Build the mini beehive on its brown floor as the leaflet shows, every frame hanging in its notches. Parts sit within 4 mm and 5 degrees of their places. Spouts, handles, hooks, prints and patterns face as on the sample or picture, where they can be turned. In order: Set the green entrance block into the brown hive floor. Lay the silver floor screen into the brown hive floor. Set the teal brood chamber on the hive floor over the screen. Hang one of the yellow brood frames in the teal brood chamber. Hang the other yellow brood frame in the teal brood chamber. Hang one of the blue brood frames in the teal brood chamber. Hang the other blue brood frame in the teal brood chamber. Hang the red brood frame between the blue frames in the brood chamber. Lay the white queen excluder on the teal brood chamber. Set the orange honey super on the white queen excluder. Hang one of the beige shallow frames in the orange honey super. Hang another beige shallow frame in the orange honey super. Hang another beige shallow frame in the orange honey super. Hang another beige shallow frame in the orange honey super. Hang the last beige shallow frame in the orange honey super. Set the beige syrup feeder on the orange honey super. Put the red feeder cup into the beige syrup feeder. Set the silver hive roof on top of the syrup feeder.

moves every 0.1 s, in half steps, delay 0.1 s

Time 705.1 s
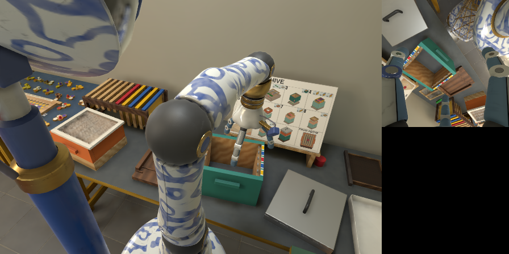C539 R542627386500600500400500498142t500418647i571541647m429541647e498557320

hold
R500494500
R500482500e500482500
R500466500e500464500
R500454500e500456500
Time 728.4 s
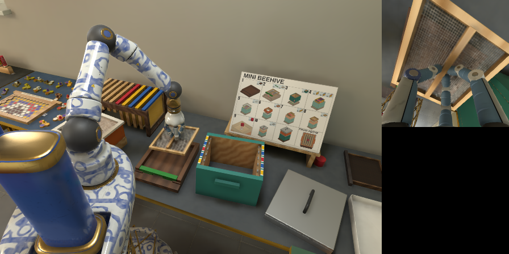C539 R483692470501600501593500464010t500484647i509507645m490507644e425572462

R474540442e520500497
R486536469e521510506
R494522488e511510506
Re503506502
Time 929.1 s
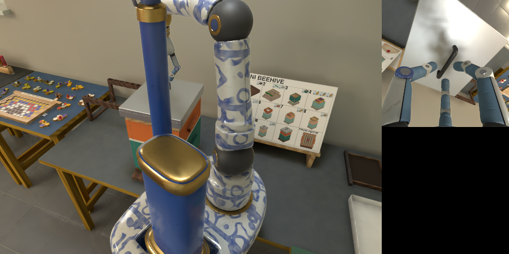C539 R480602454500600500406500534045t500469646i526515646m474515646e525537386

R540462435t500486500i513507500m487507500
R531472453i508505500
R520482470
R510492487
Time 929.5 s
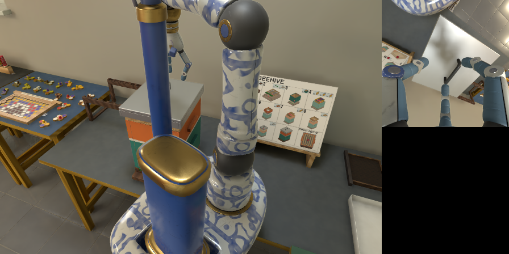C539 R487596443500600500406500534073t500455646i538522647m461522646e528536373

hold
hold
hold
R491504511t500505500i495497500m505497500
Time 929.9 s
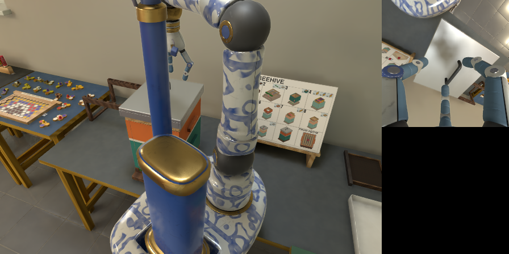C539 R487596443500600499406500534074t500455646i539522647m461522646e528536373

R482508527t500511500i490494500m510495500
R468518548t500512500i490494500m510494500
R457528566t500512500i490494500m510494500
R455542569t500512500i490494500m510494500
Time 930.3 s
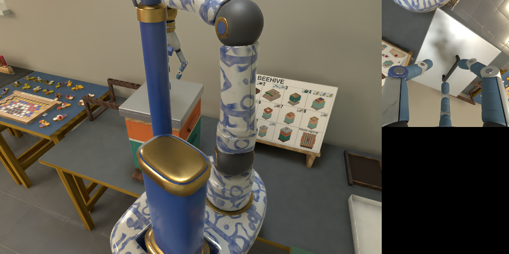C539 R482599450500600499406501534053t500465646i530517647m469517647e526537380

R463550562t500503499i496498499m504498499
R478546539503498500500t500512496i485491494m515491494
R489538517t500503500i497498500m503499500
R498520503t500505499i493496498m507496498
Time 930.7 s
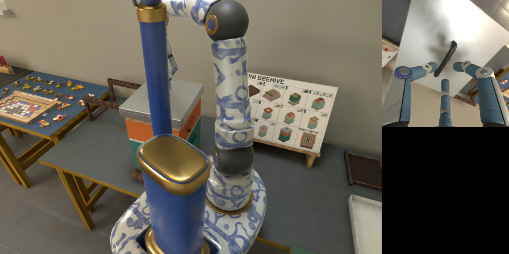C539 R476608461501600499406501533029t500476644i519511644m481511644e522540395

R500506500t500513495i484491492m516491492
Rt500499501i501500501m499500501
Rt500506498i493496497m507496497
Rt500492504i511506506m489506506
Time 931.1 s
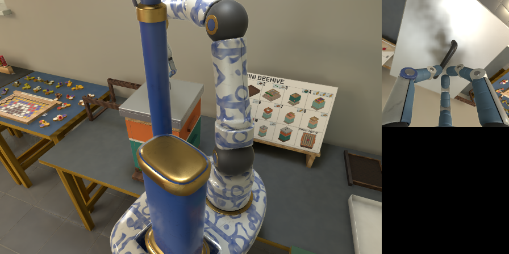C539 R476610461501600500406501533016t500482644i513507643m487507643e522540396

hold
R500502500t500494503m492505504
R500508500499500502500
R501516498
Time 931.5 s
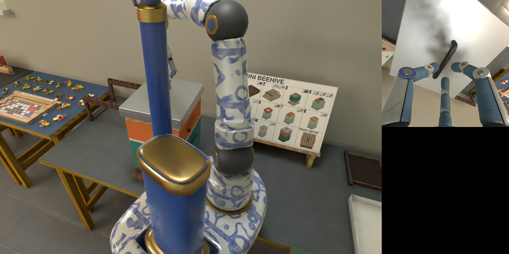C539 R476610461501600500406501533029t500477646i519511646m480511646e522540396

R501522498
R500528500
R500534500
R503534500t500505500i496498500m504498500
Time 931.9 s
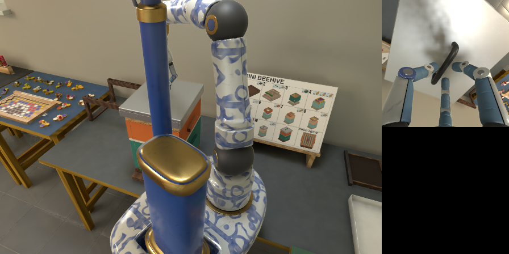C539 R476616461500600499406500533030t500477647i520511647m480512647e522540396

R504526498
R504518498t500505500i495497500m504497500
Rt500503499i496498499m503498499
Rt500509496i489494495m510494495
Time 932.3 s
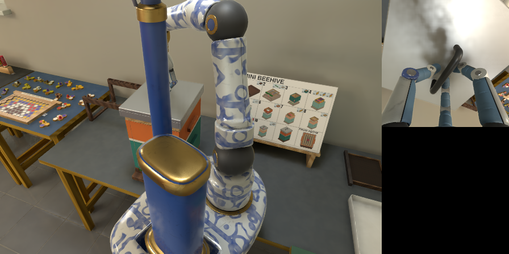C539 R476621461500600499406500533021t500482647i516509647m483510647e522541397

Rt500502499i497499499m503499499
Rt500507497i491495495m509495495
R500500500t500500502i501500502m499501502
Ri500500502m500500502
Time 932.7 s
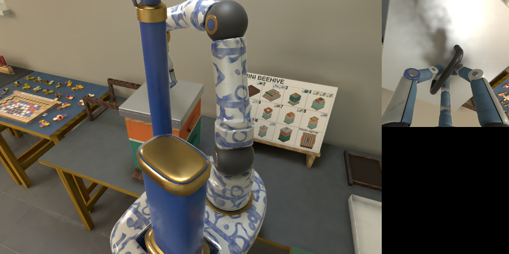C539 R476621461500600499406500533004t500489644i508505643m491505643e522541397

Rt500500503m498501504
Rt500503501i499499502m501499502
Rt500504501i497498501m503498501
Rt500505500i496498500m505497500
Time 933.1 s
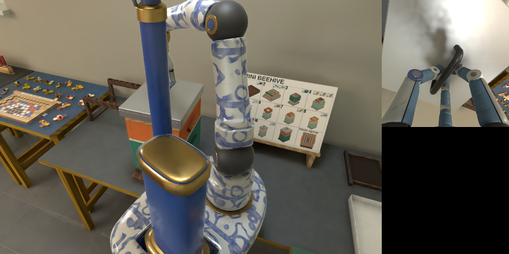C539 R476621461500600499406500533007t500489647i510506647m489506647e522541397

Rt500506500i495497500m505497500
Ri495497500m505497500
R500498500t500504498i495497497m505497497
R500496500t500504497
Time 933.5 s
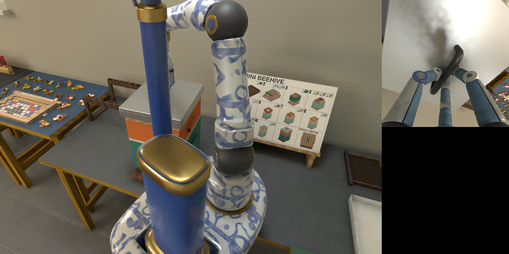C539 R476621461500600499406500533000t500492648i507504648m493504648e522541397

R500494500t500512494i488493492m513493492
Rt500522487i476486482m524486482
Rt500530479i466480469m534481469
Rt500530478i466480468m534480468
hold
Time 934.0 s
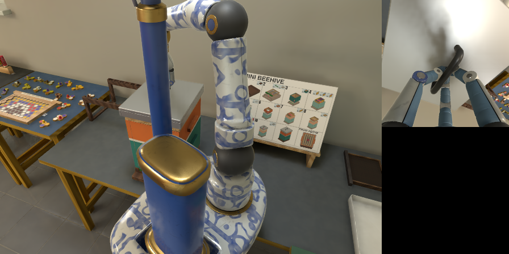C539 R476621461500600499406500533000t500494647i505503646m495503646e522541397

Rm533481469
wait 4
R498492499
hold
hold
R501494498
hold
Rt500529479
R501490498502502501500
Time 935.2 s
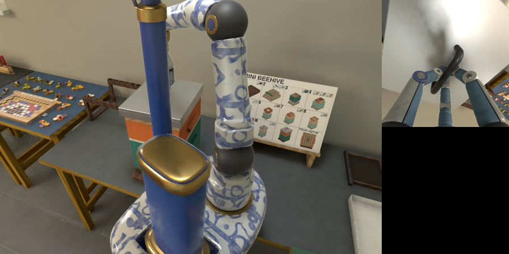C539 R476620461500600499406500533000t500494647i505503646m495503646e522540397

R503486500
R504486498
R504490498
R504486495
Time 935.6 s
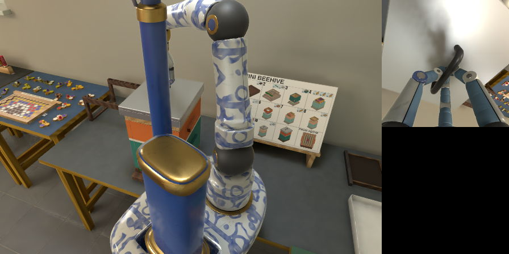C539 R476619461499600500406499534000t500494647i505503646m495503646e523540396

hold
hold
hold
hold
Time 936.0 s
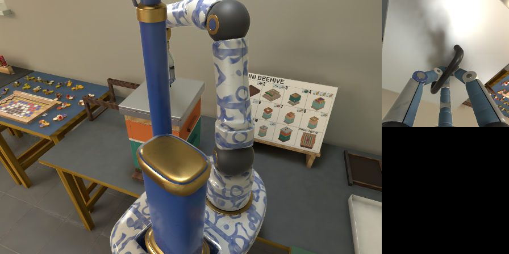C539 R477618460499600500406499534000t500494647i505503646m495503646e523540395

R501494498
R504496498
hold
hold
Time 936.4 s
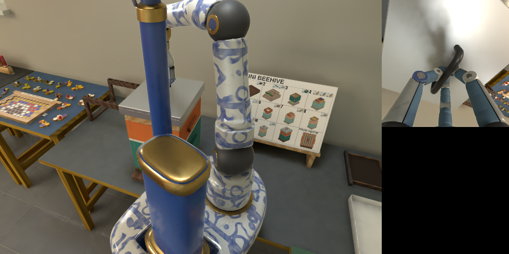C539 R477618460499600500406499534000t500494647i505503646m495503646e523540395

hold
R500504500
R500512500
R500512500
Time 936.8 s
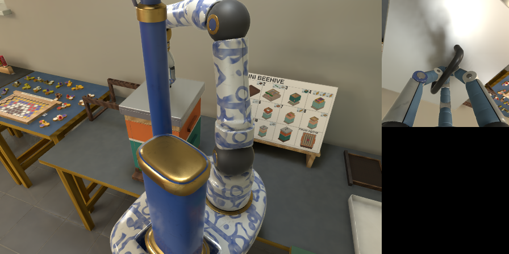C539 R477618460499600500406499534000t500494647i505503646m495503646e523540395

R501506498
R501502498
R501504498
hold
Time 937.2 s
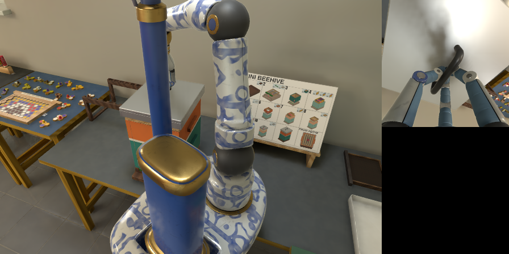C539 R477621460499600500406499534000t500494647i505503646m495503646e523540395

hold
hold
R500508500t500525482i470483473m530483473
R498512499t500509492i487492488m513492488
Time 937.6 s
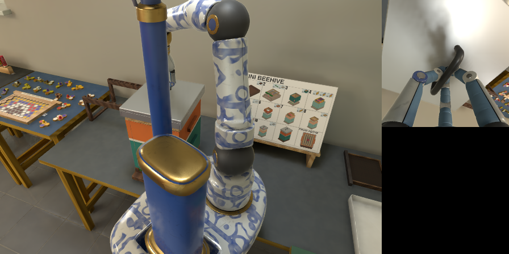C539 R477622460500600500406500534000t500494647i505503646m495503646e523540396

Rt500490498i508504498m493504498
Rt500485500i515509501m485509501
Rt500485501m486509502
hold
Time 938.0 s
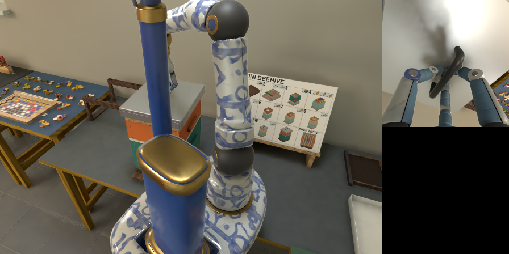C539 R477623460500600500406500534014t500484646i513507645m487507645e523540396

hold
Rt500498500i502501500
Ri502501500
hold
R500500500
R499500502
hold
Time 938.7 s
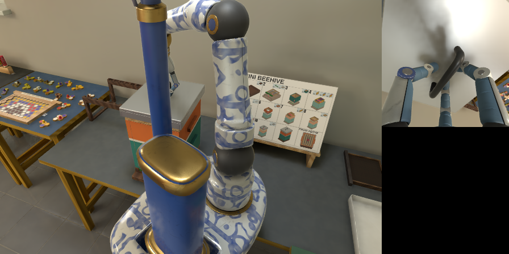C539 R477623460500600500406500534031t500476646i520512647m480512647e523540396

hold
hold
R499480502500498497500
R495458504
